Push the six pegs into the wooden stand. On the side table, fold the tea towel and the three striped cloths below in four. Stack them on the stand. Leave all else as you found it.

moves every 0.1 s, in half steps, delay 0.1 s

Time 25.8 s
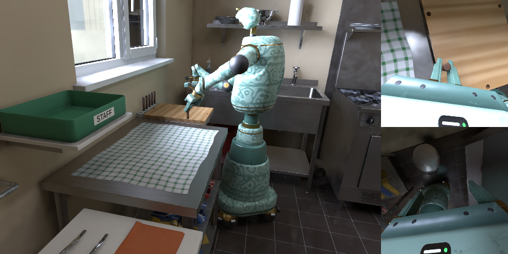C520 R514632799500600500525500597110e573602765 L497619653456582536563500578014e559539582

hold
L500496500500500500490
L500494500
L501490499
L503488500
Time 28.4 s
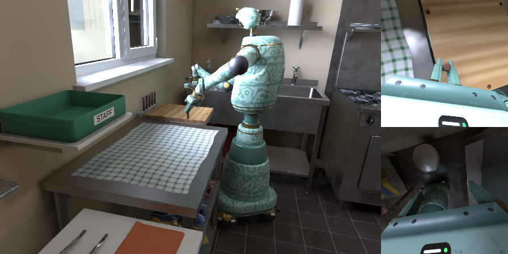C520 R514632799500600500525500597110e573602765 L497621653456582536564500577013e558541582

L499520499
L499522499
L500522497
hold
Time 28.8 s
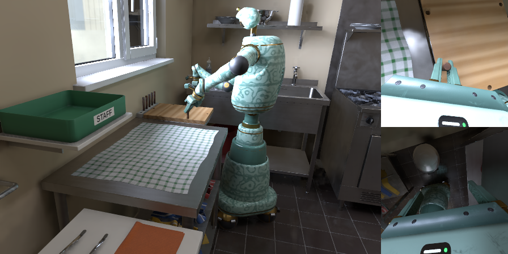C520 R514632800500600500525500597110e574602765 L497621653455581537564500577013e558541582

L503520497
hold
hold
L501514496
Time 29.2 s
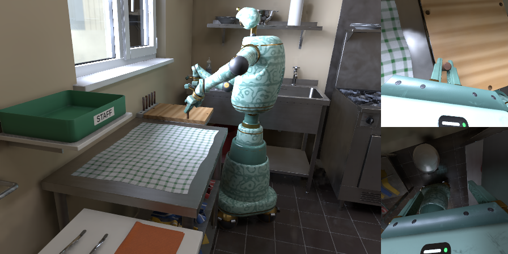C520 R514632800500600500525500597110e574602765 L497622653455581537564500577013e558541582

L503508497
L501502499
L501498499
hold
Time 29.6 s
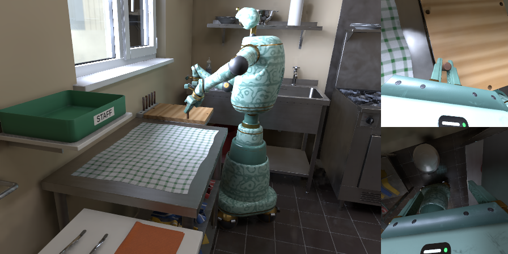C520 R514632800500600500525500597110e573602765 L497622653456582537564500577013e558541582

L501496499
hold
hold
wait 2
L503498500500500500509
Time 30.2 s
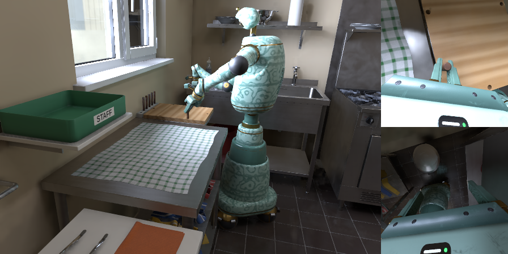C520 R514632799500600500525500597110e573602765 L497621653456582536564500577013e558541582

hold
L500496500
L500494500
L500492500
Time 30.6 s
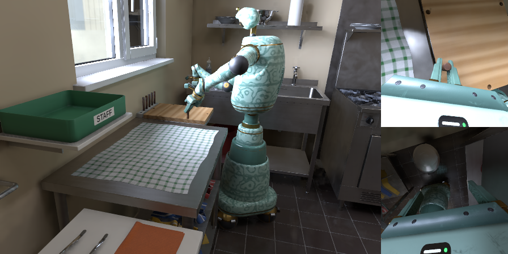C520 R514632799500600500525500597110e573602765 L497621653456582536564500577014e558540582

L500492500
L501494501
L501496501
hold
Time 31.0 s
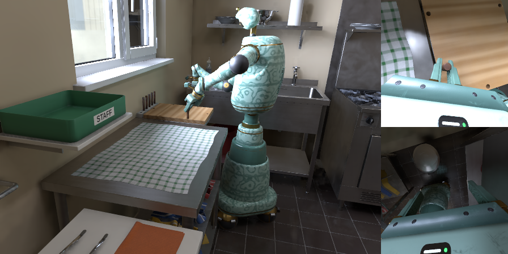C520 R514632799500600500525500597110e573602765 L497620653456582536563500577014e559539582

hold
hold
L500492500500500500490
L500486500
L503482500
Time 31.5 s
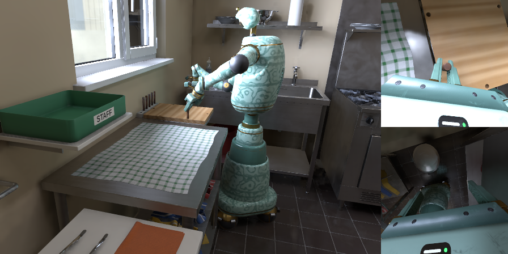C520 R514632799500600500525500597110e573602765 L497619653456582536563500577013e559539581

L503484500
L500490500
hold
hold
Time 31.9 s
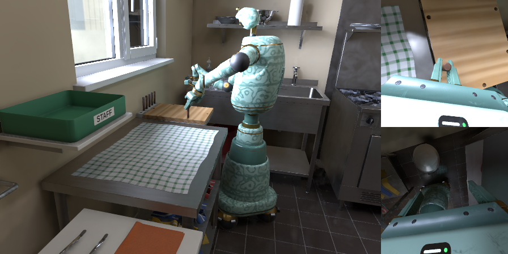C520 R514632799500600500525500597110e573602765 L497616653456582536564500577013e559537581

hold
L500502500
L500506500
L501510499
L501512499
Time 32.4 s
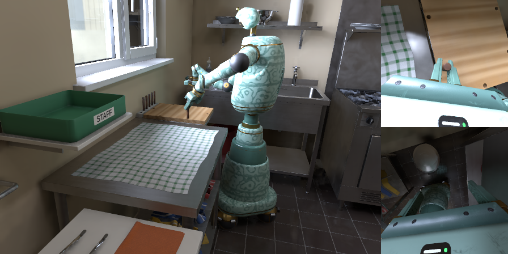C520 R514632799500600500525500597110e573602765 L497616653456582536564500577013e559537581

L501512501
L501512501
L500512500
L500512500
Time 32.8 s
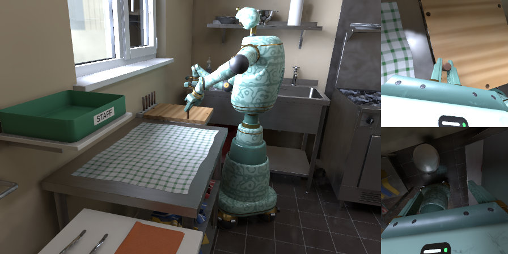C520 R514632799500600500525500597110e573602765 L497620653456582536564500577013e559539582

L500512500
L501512499
L501510499
L501512499
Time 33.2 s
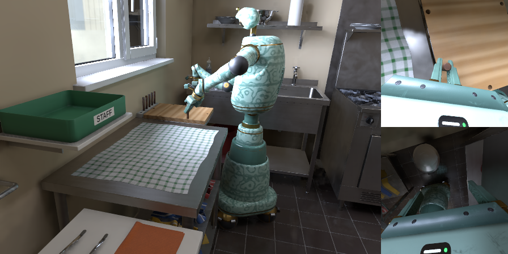C520 R514632799500600500525500597110e573602765 L497622653456582537564500577013e558541582

L500514500
L500516500
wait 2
L501512499
L501508499
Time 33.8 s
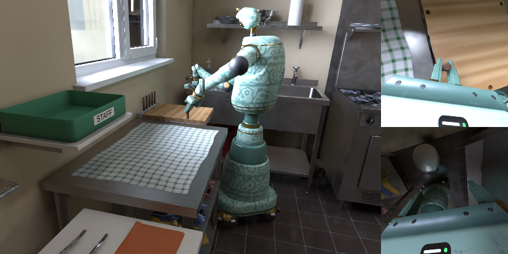C520 R514632800500600500525500597110e574602765 L497622653455582537564500577013e558541582

L501504499
L501502499
L501500499
hold
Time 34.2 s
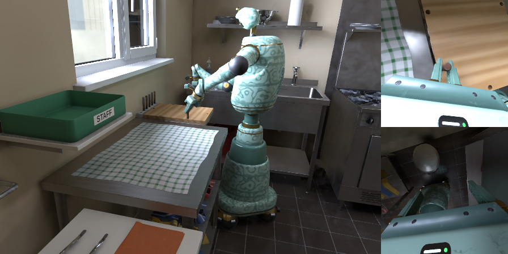C520 R514632800500600500525500597110e573602765 L497622653456582537564500577013e558541582

hold
L501500501499500499509
hold
L500500500500500500509
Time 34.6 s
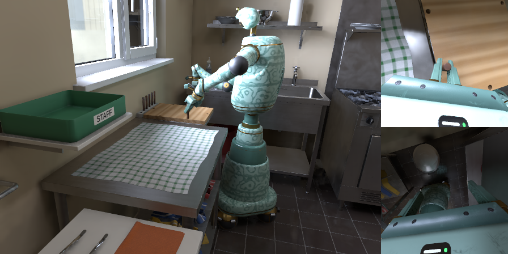C520 R514632799500600500525500597110e573602765 L497622653456582536564500577013e558541582

hold
L500500500500500500509
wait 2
L500498500
L500496500
L500494500
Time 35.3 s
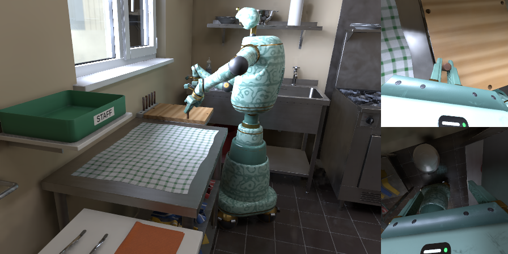C520 R514632799500600500525500597110e573602765 L497622653456582536563500577014e558541582

L503492500
L503490500
L500492500
L500494500
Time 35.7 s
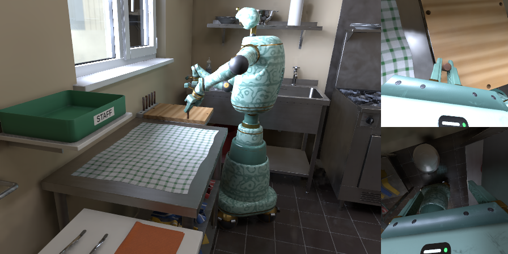C520 R514632799500600500525500597110e573602765 L497620653456582536564500577014e558540582

L500496500
hold
L501498501
hold
hold
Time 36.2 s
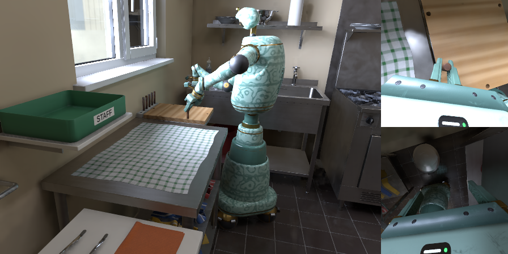C520 R514632799500600500525500597110e573602765 L497619653456582536564500577014e558539582

L500504500
L500510500
L501512499
L501510499
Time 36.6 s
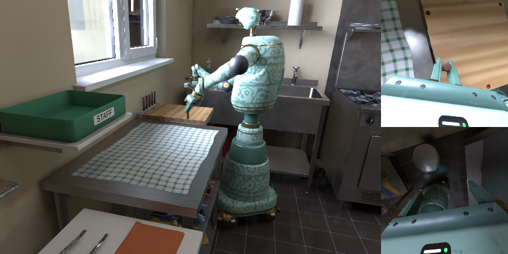C520 R514632799500600500525500597110e573602765 L497621653456582536564500577014e558540582

hold
hold
hold
L500500500500500500520
hold
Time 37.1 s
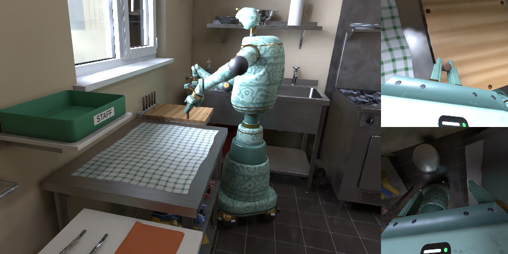C520 R514632799500600500525500597110e573602765 L497622653456582536564500577014e558541582

hold
hold
hold
hold
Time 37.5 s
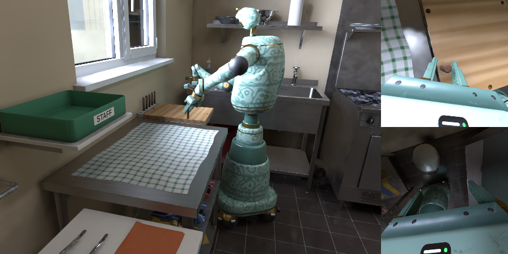C520 R514632799500600500525500597110e573602765 L497622653456582536564500577034e558541582

L501488501
L501480501
L503484500
hold
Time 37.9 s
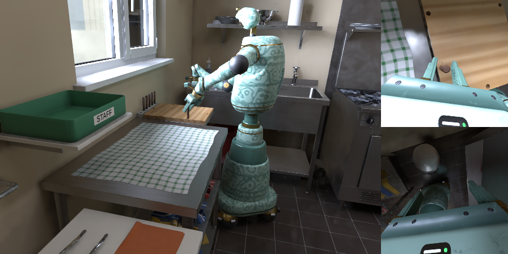C520 R514632799500600500525500597110e573602765 L497619653456582536563500577034e558540582

L500500500
hold
L500496500
L500482500
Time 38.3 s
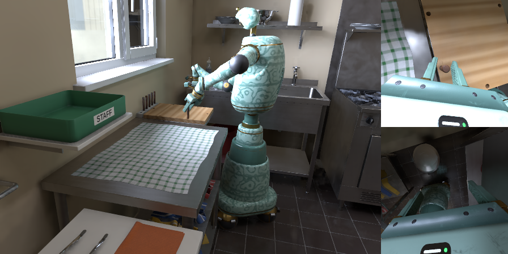C520 R514632799500600500525500597110e573602765 L497619653456582536563500577034e559539582

L501466501500500500497
L501450501
L500442500500500500495
L501452499494500494500
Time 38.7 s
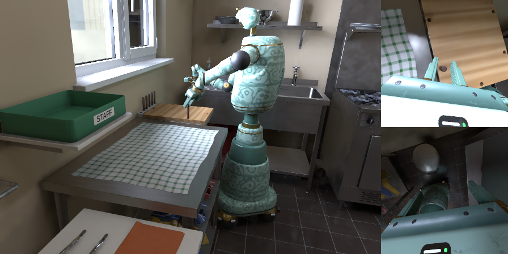C520 R514632799500600500525500597110e573602765 L497611653456582536563500577025e560535581

L504470498488500486494
L504488498485500481500
L504498496481500476494
L506502497480502475500
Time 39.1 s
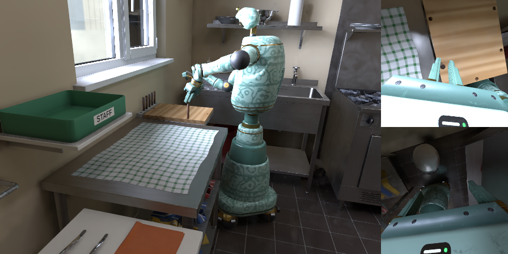C520 R514632799500600500525500597110e574602765 L497605652465590528563500578013e559534581

L506502497480502475495
L504502498480500475500e459554522
L503500497480500475500
L503500497481500479500
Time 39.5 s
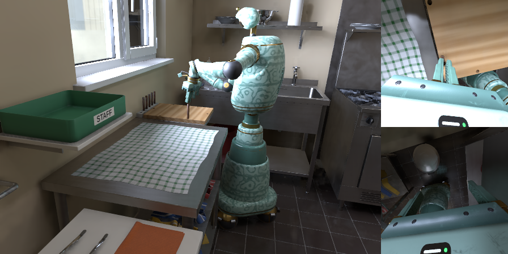C520 R514632799500600500525500597110e574602765 L498606652483597514564500577007e552546585

L503502497484500482493
L503502497487500485500
L501500499490500487500
hold
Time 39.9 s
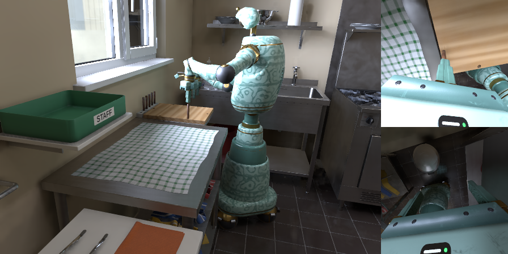C520 R514632799500600500525500597110e574602766 L499606651496600504564500577000e544553590

hold
hold
L500502500
L500504500
L503508500
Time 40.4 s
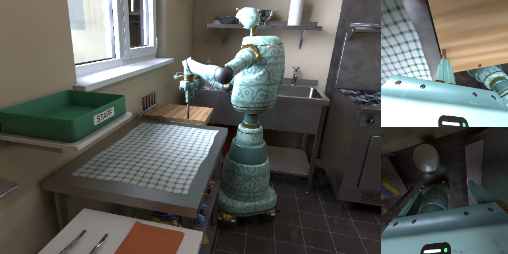C520 R514632799500600500525500597110e574602766 L499606651498600502564500577000e543554591

L503510500
L501510499
L501510499
L501508499
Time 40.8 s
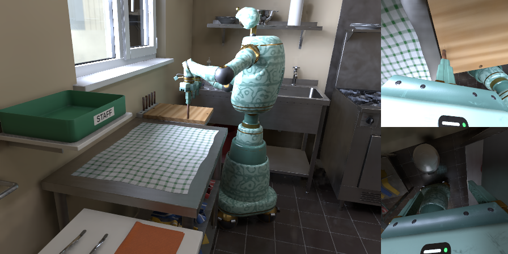C520 R514632799500600500525500597110e574602766 L499609651498600502564500577000e543554591

L501510499
L501512499
hold
hold
L500518500
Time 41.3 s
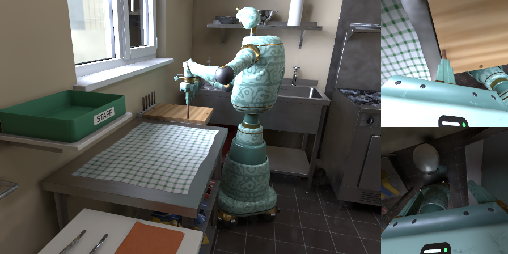C520 R514632800500600500525500597110e574602766 L499609651497600502564500577000e543554591

L500522500
L501526499
L501528499
L501530499
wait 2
L501532499
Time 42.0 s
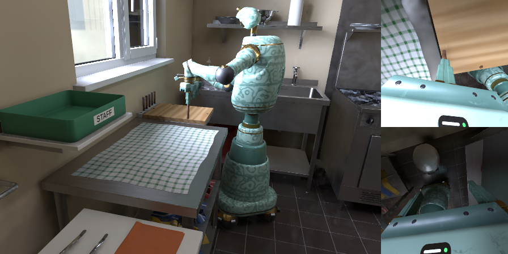C520 R515632800500600500525500597110e574602766 L499609651497600502564501577000e543554591

L501536499
L501540499
L501542499
hold
L494504497500500500510
L494504497500500500505
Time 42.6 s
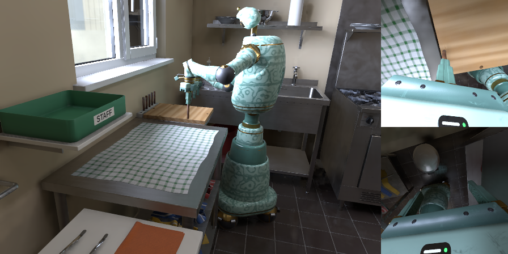C520 R515632800500600500525500597110e574602766 L499609651496600502564501577000e543554591

L496504499
hold
L503504500
hold
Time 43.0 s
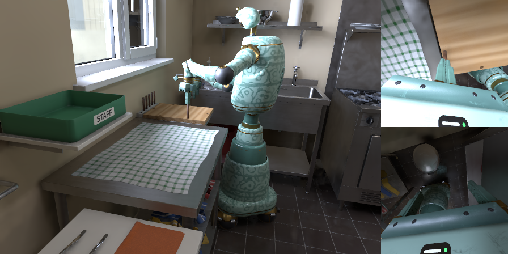C520 R514632800500600500525500597110e574602766 L498609651496600502564501577000e543554591

L500502500500500500509
L503498503501500499500
L504498504501500499531
L503506503
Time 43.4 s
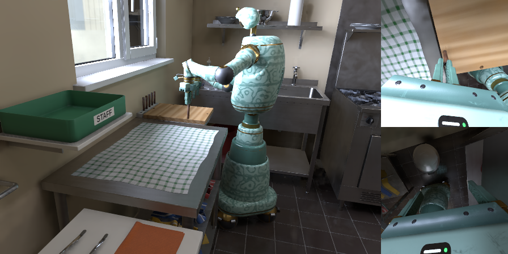C520 R514632799500600500525500597110e574602766 L499608651497600502564500577008e543554591

L503516503
L501522501
L501524499
L501522499
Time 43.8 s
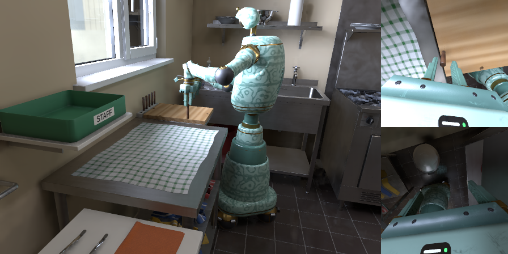C520 R514632799500600500525500597110e574602766 L499611651497600502564500577033e543555592

L501516501
L501512501
L500508500
L500504500
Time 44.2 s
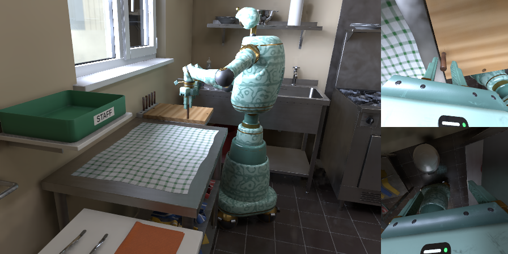C520 R514632799500600500525500597110e574602766 L499615651497600502564500577033e544557592

hold
hold
hold
L500500500500498500497
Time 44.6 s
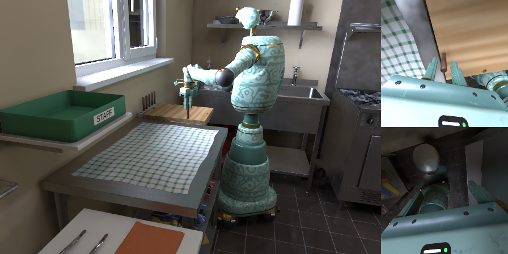C520 R514632799500600500525500597110e574602766 L499616651497600502564500577033e544557592

hold
L501500499500500500497
hold
L501498501500500500497
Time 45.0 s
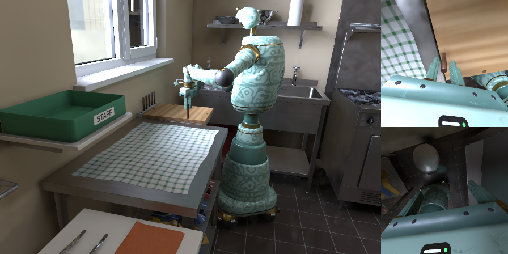C520 R514632799500600500525500597110e574602766 L499616651497600502563500578027e544557592

hold
L500500500500500500497
hold
L501500499500500500497
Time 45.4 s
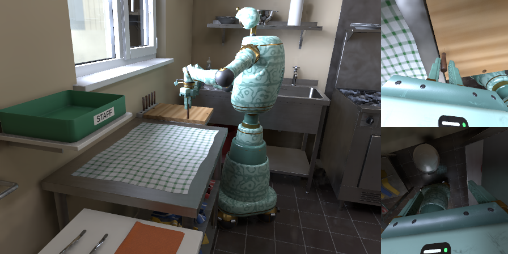C520 R514632799500600500525500597110e574602766 L499616651497600502563500577021e544557592

hold
L501498501500500500497
hold
L500500500500500500497
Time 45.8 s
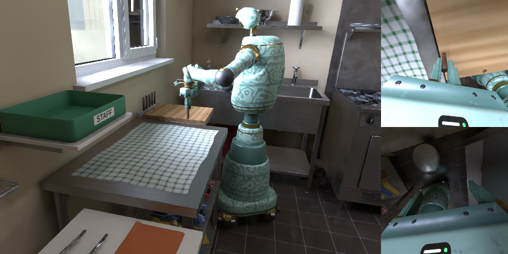C520 R514632799500600500525500597110e574602766 L499616651497600502563500578015e544557592

hold
hold
L500500500500500500496
L500500500500500500509
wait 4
L501498501
hold
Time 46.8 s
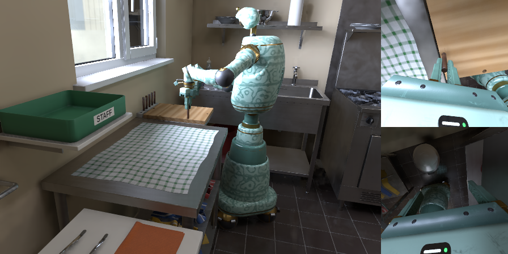C520 R514632799500600500525500597110e574602766 L499616651497600502563500578014e544557592

L500494500
L500492500
L500492500
L501494499
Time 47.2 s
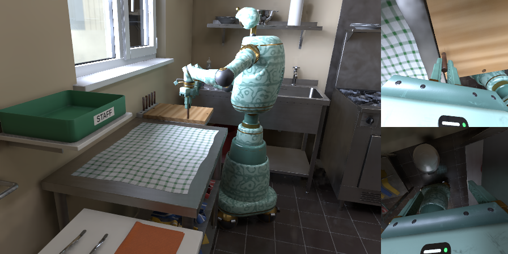C520 R514632799500600500525500597110e574602766 L499615651497600502563500577014e544557592

L501494499
hold
L501498501
hold
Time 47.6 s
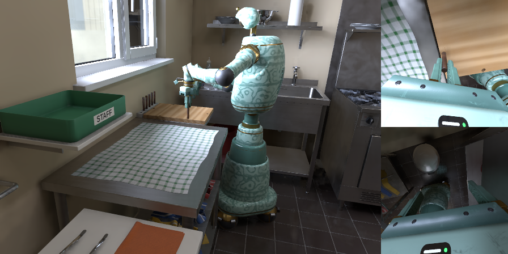C520 R514632799500600500525500597110e574602766 L499614651497600502563500578014e544556592

hold
hold
L500498500500500500490
hold
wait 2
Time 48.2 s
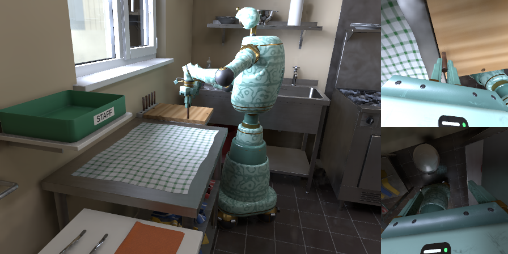C520 R514632799500600500525500597110e574602766 L499614651497600502563500578013e544556592

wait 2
L503492500
L503482500
L500472500
L500466500
L500462500
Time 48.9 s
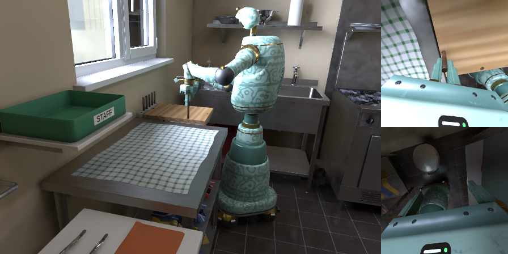C520 R514632799500600500525500597110e574602766 L499611651497600502563500578013e543555591

L501464501
L503474500
L501482499
L500490500
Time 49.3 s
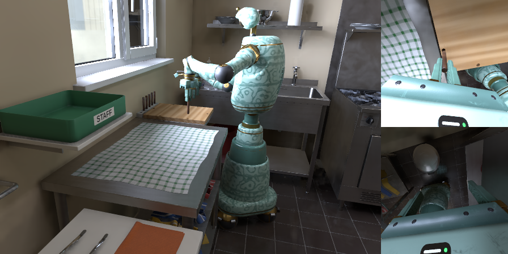C520 R514632799500600500525500597110e574602766 L499603651497600502563500578013e543552591

hold
hold
hold
L501514499
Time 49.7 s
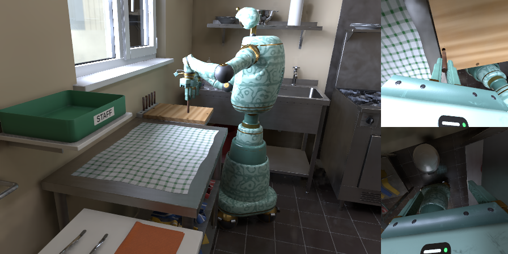C520 R514632799500600500525500597110e574602766 L499602651497600502563500578013e543552591

L500530500
L500536500
L500532500
L501518501
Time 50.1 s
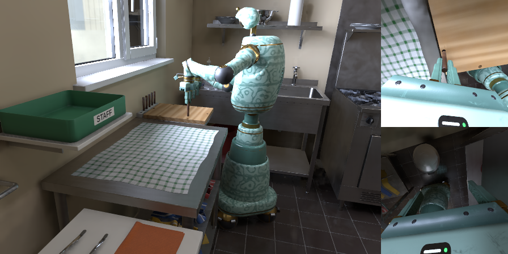C520 R514632799500600500525500597110e574602766 L499608651497600502563500578013e543554591

L501504501
hold
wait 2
L501502499
L500506500
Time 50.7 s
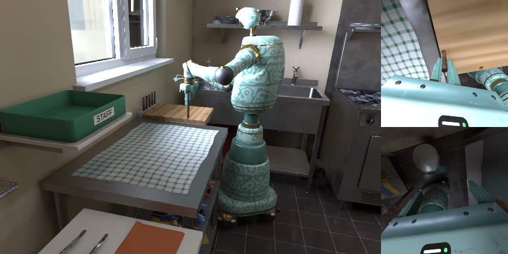C520 R514632799500600500525500597110e574602766 L499610651497600502563500578013e543555591

L500510500
L500510500
L500510500
L501510501
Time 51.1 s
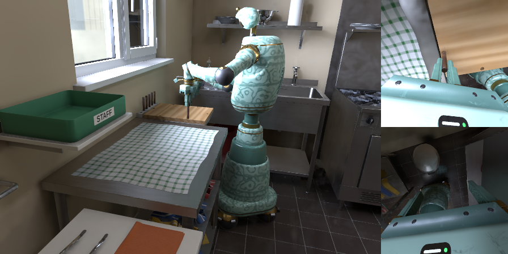C520 R514632799500600500525500597110e574602766 L499612651497600502563500578013e543555592

L503508500
L501506499
L500502500
hold
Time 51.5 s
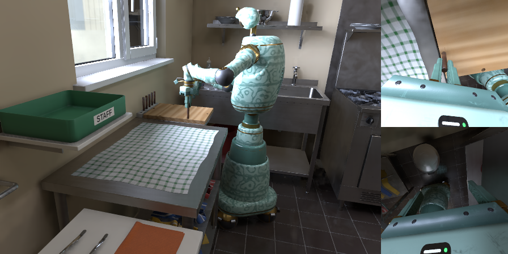C520 R514632799500600500525500597110e574602766 L499614651497600502563500577013e544556592

hold
L501502501
L501506501
L501510499
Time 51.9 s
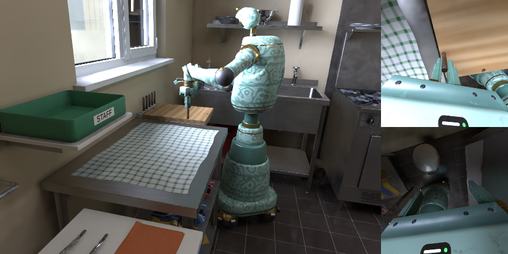C520 R514632799500600500525500597110e574602766 L499615651497600502563500578013e544556592

L500512500
L500512500
L501512501
L500516500
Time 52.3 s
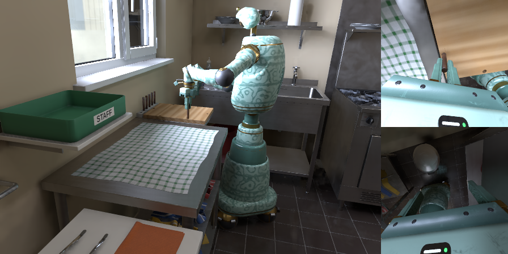C520 R514632800500600500525500597110e574602766 L499616651497600502563500578013e544557592

L500518500
hold
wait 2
L501508499
L501500499
